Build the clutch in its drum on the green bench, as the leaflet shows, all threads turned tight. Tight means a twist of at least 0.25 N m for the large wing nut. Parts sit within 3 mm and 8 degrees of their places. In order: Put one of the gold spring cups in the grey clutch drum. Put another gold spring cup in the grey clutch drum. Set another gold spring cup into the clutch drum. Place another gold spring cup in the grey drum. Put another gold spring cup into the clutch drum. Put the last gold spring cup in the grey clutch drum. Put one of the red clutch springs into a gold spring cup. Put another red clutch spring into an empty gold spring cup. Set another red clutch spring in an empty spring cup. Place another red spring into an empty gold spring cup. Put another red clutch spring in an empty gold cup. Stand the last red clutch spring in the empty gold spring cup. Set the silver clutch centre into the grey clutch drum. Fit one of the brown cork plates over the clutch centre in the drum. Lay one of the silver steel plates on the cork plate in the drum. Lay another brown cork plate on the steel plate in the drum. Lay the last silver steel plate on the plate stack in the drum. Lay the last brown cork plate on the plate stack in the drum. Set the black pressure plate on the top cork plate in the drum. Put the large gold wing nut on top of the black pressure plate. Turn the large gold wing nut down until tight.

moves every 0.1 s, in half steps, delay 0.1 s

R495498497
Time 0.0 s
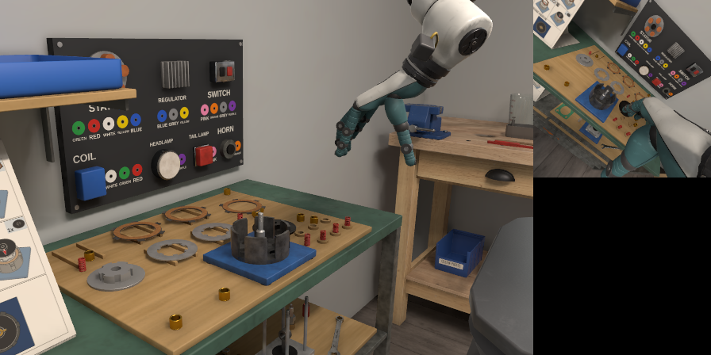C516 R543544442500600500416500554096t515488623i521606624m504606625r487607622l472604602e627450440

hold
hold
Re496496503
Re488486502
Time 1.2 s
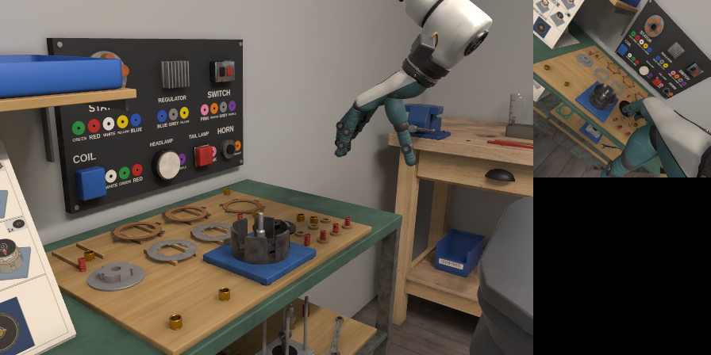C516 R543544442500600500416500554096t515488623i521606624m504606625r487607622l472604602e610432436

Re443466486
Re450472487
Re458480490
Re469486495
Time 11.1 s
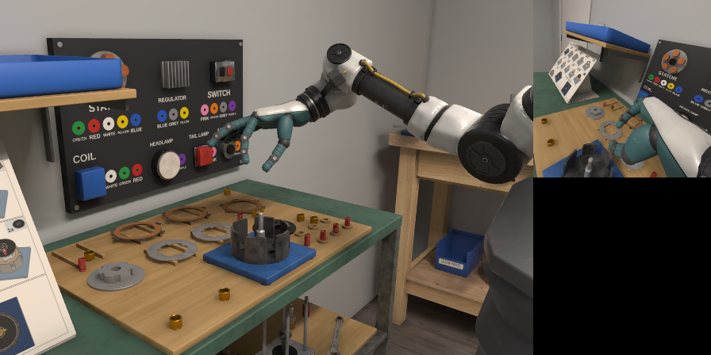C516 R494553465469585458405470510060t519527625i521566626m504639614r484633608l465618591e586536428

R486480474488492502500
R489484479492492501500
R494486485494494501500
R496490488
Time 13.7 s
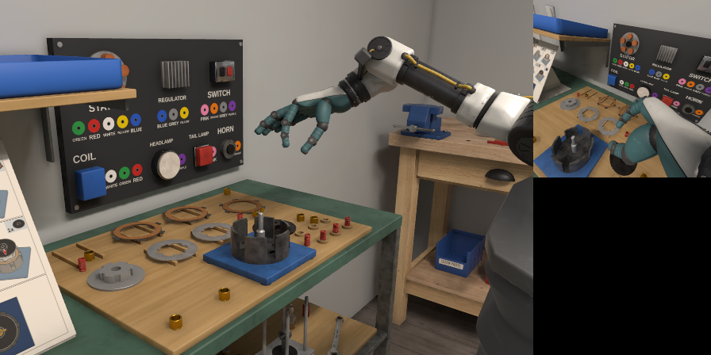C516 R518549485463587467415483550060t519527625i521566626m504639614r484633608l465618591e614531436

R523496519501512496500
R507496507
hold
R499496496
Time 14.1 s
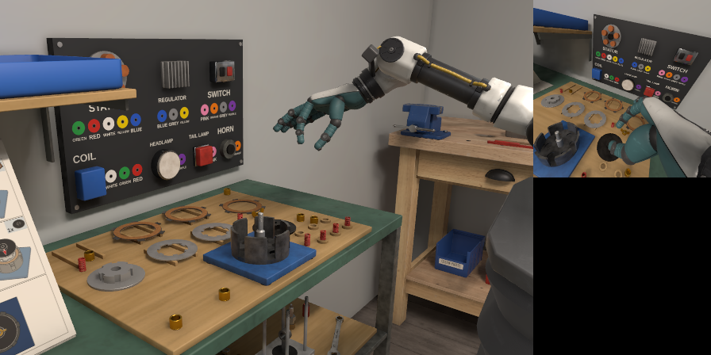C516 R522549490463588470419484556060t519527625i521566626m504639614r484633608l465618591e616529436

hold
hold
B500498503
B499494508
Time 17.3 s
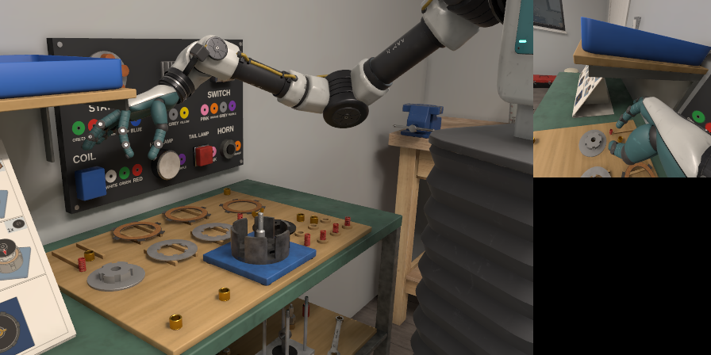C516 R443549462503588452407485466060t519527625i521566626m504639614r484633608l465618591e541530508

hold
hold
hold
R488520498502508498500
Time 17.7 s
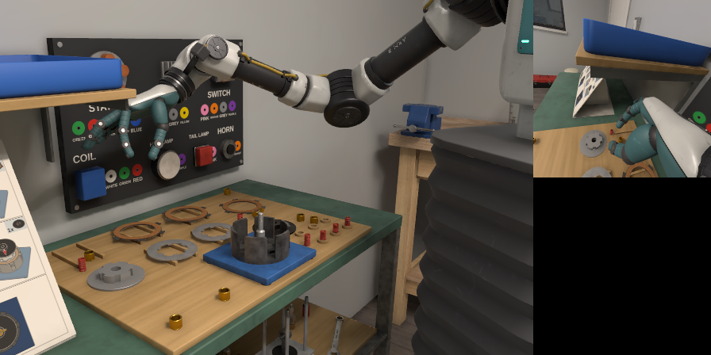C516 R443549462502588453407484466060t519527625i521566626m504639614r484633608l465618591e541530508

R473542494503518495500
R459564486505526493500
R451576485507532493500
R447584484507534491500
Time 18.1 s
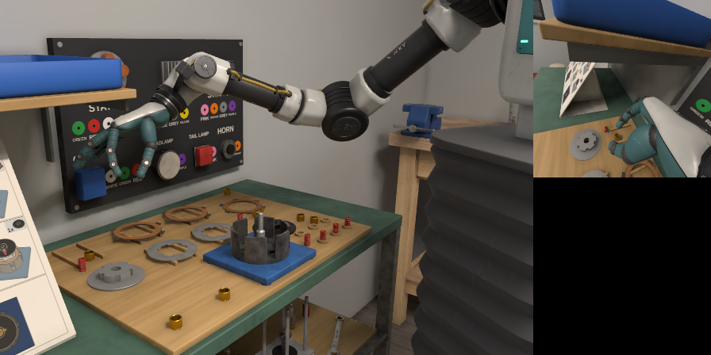C516 R435562461499589455402490483060t519527625i521566626m504639614r484634608l465618591e538537494

R445586486507536491500
R445586486507536491500
R449582485507534491500
R460566488505526493500
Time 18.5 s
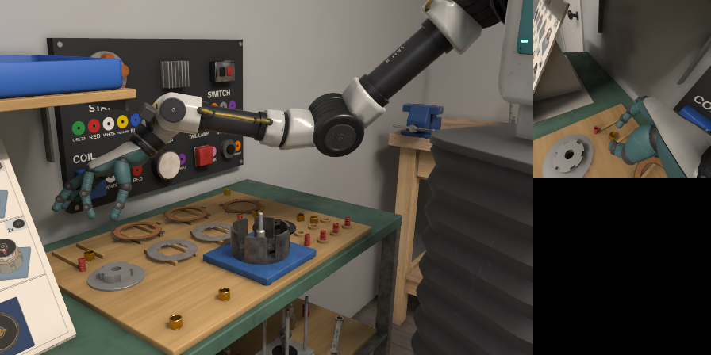C516 R423582458495591459400498508060t519527625i521566626m504639614r484634608l465618591e530537474

R473548492503518495500
R487532496504510499500
R500522498
R504510501
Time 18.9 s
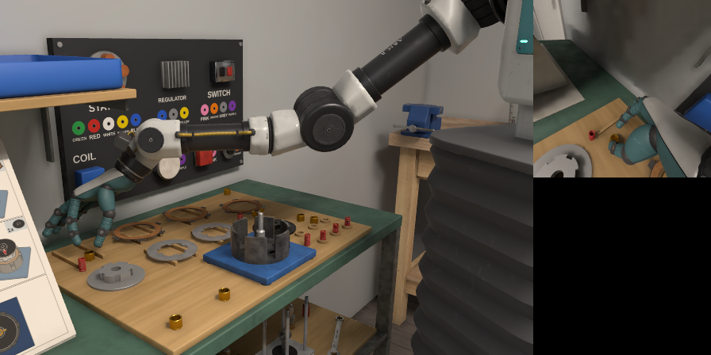C516 R418590457494592462401500516060t519527625i521566626m504639614r484634608l465618591e526534467

R504500499500502500500
hold
hold
R502508498
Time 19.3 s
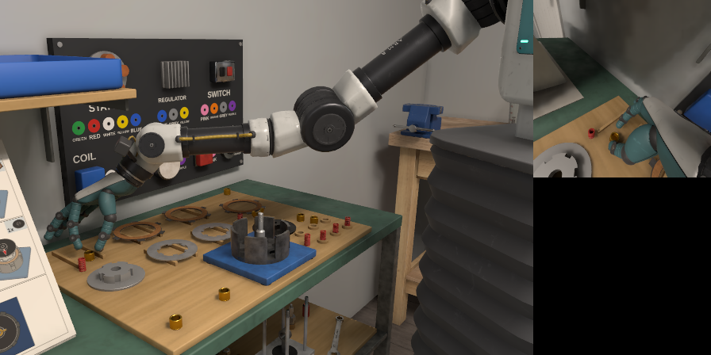C516 R419591457494592462401500517060t519527625i521566626m504639614r484634608l465618591e525534467

R504518497
R504512497
hold
hold
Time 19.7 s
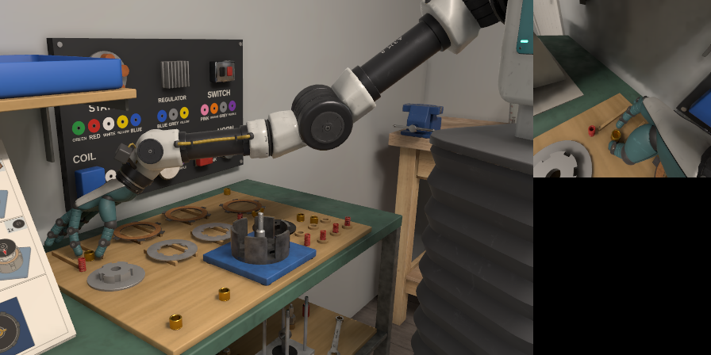C516 R418594457494592462401500517060t520527625i521566626m504639614r484634608l465618591e525533466

hold
Rt500505500i500496500
hold
Ri500496500
Ri500495500
hold
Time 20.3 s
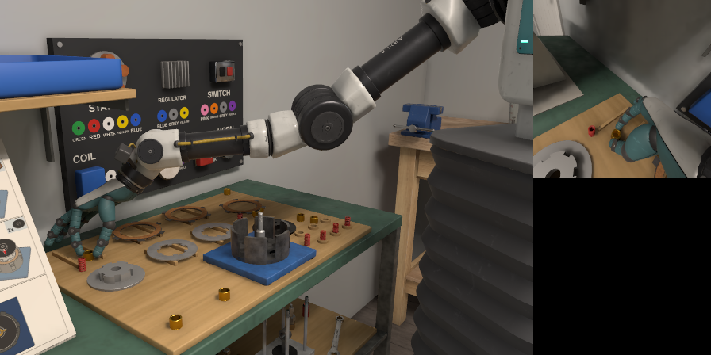C516 R418594457494592462401500517054t520531625i521562626m504639614r484634608l465618591e525533466

Rt500502500i500494499
Rt500504499i500494498
Rt500506498
Ri499496499
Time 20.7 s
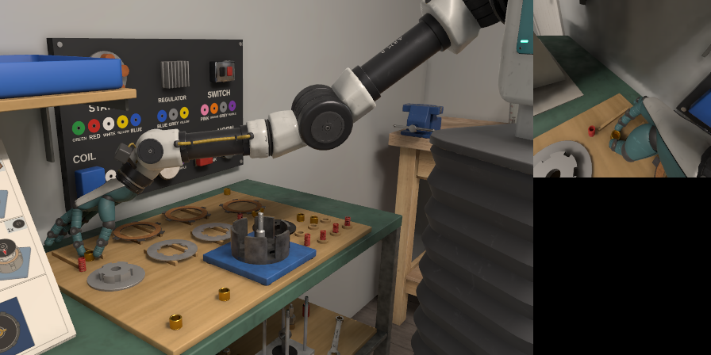C516 R418594457494592462401500517053t519530625i521559626m504639614r484634608l465618591e525533466

Rt500507498i499496499
Ri499497499
hold
hold
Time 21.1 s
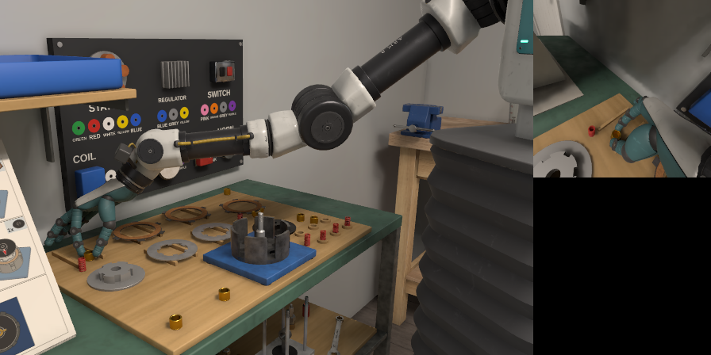C516 R418594457494592462401500517052t519532625i521560626m504639614r484634608l465618591e525533466

R506486499
R510476499
R530474496
R551476492500498502500
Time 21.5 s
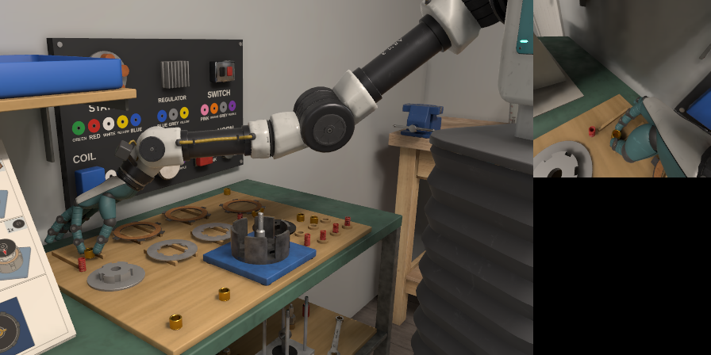C516 R420591456493592462401500517052t519532624i521561626m504639614r484634608l465618591e529537468

R572476491
R581472490
R591470486
R595468486498498500500
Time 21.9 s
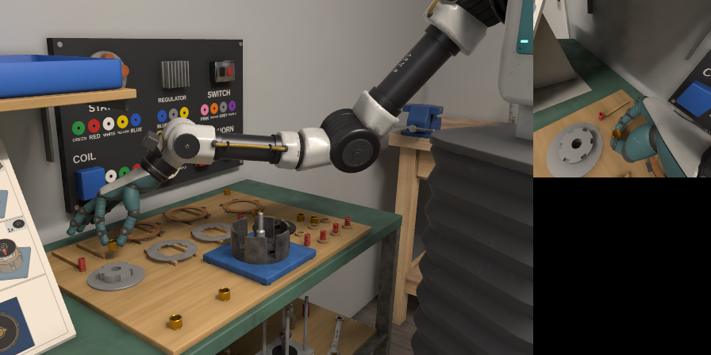C516 R435587455493592462401499516052t519532624i521561626m504639614r484634608l465618591e546549477

R599468485
R603466487498498500500
R603466487
R603466485500496500500
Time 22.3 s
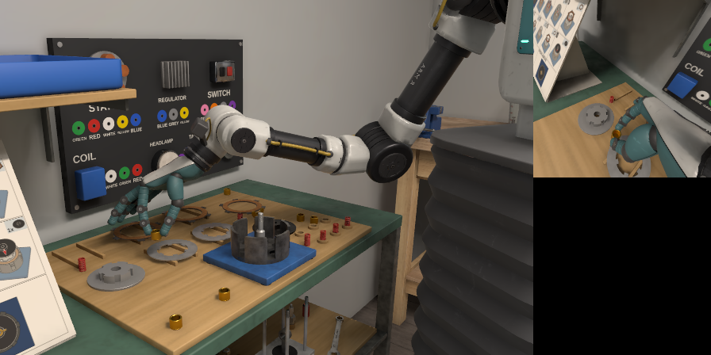C516 R456580453492592461401498516052t519532624i521561626m504639614r484634608l465618591e564554488

R599468485
R599468485500498500500
R601468485498498500500
R601468485
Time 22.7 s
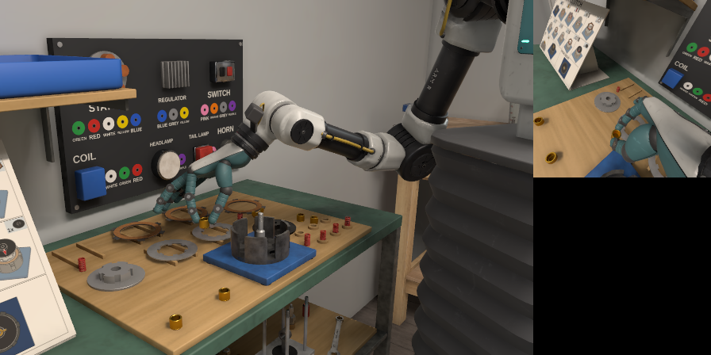C516 R478574450492592461401497515052t519532624i521561626m504639614r484634608l465618591e580554495

R585472487500498500500
R565478488500498500500
R539488490
R515494494
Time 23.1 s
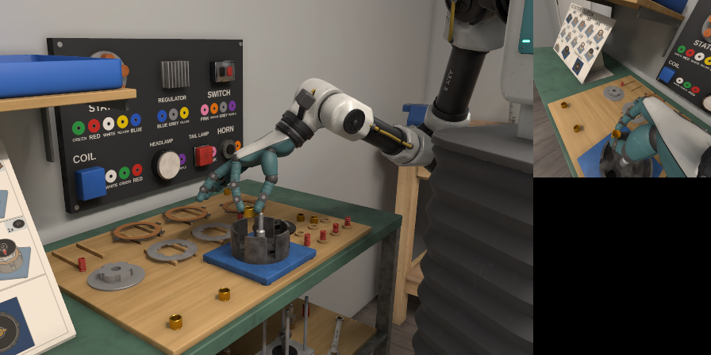C516 R495568448491592461401497514052t519532624i521561626m504639614r484634608l465618591e592554497

hold
hold
hold
hold
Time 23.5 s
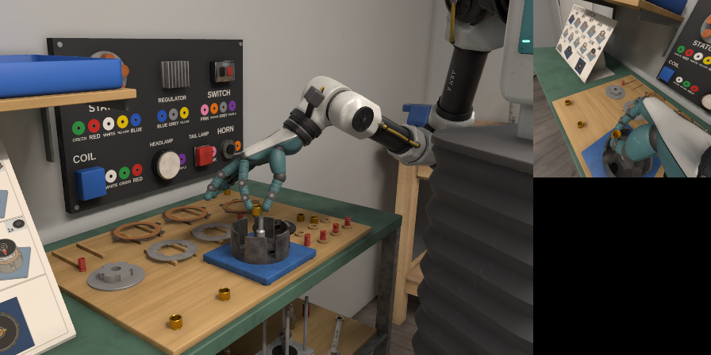C516 R496568448492592461401497513052t519532624i521561626m504639614r484634608l465618591e592554498

R499500496
R497500494
R497500494
hold
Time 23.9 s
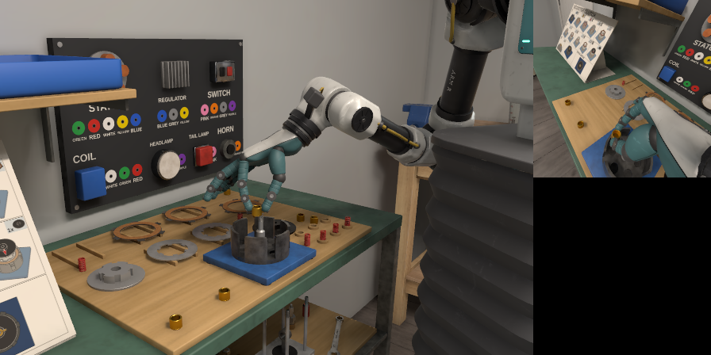C516 R496569448492592461401497513052t519532624i521561626m504639614r484634608l465618591e592554496

hold
hold
R503512504502502498500
R503528508501506494500
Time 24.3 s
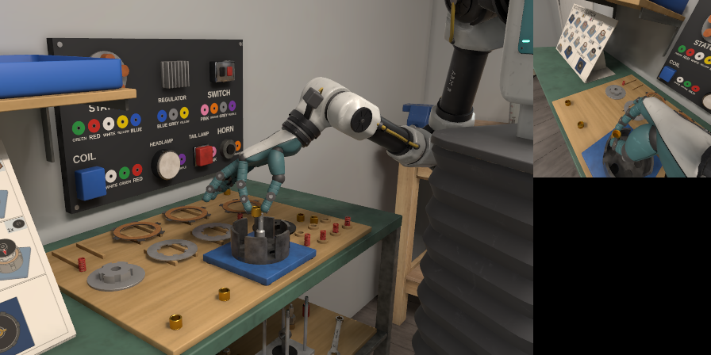C516 R496570448492592461401498514052t519532624i521561626m504639614r484634608l465618591e592554497

R503540506
R500544502
R500548498
R499546496
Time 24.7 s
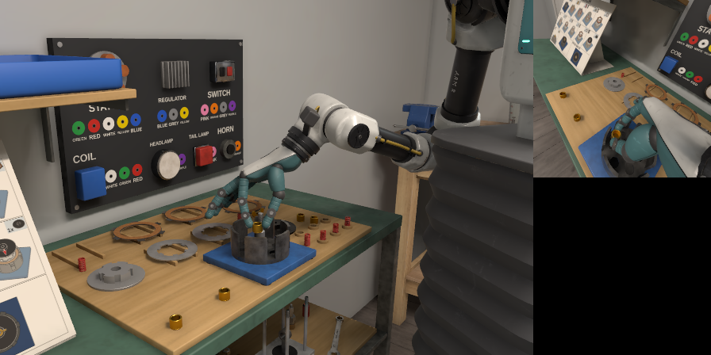C516 R496580450494592461401500516052t519532624i521561626m504639614r484634608l465618591e596555494

R499534496
R500522498
R500510498
hold
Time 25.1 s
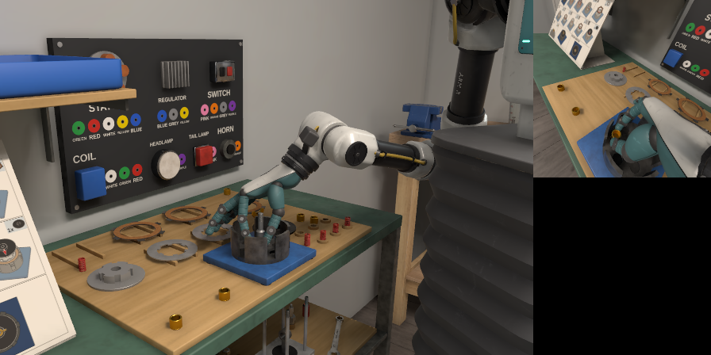C516 R496585449494592461401500516052t519532624i521561626m504639614r484634608l465618591e598556492

hold
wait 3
R500496498
hold
hold
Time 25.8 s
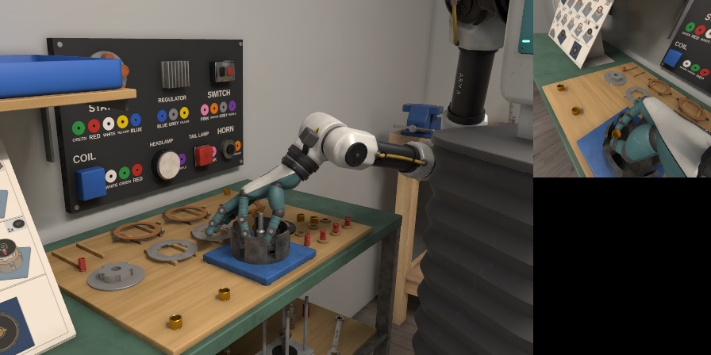C516 R496585450494592461401500516052t519532624i521561626m504639614r484634608l465618591e598556492

R500498498
hold
R500502498
R500508498501500504500
R502510498499502506500
R502512498499502506500
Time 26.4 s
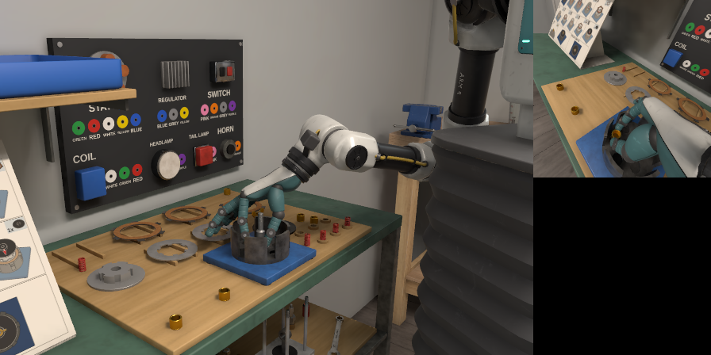C516 R496587450491592461401497516052t519532624i521561626m504639614r484634608l465618591e600556491

R502512498499500504500
R500512498
R500510498
hold
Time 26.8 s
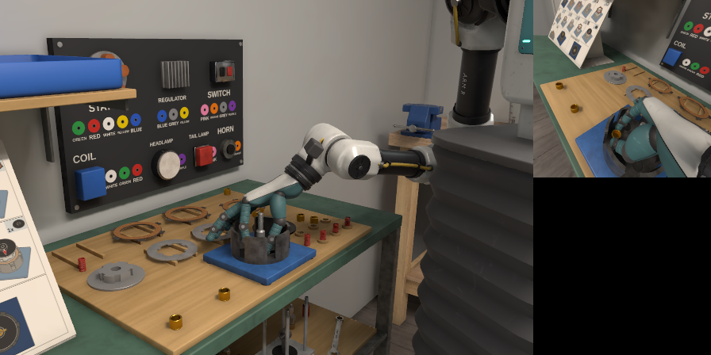C516 R496589450489591460401495516052t519532624i521561626m504639614r484634608l465618591e601555491

Rt500499501i501496499
Rt500499501i501495498
Ri501494498
Rt500498501i500492498
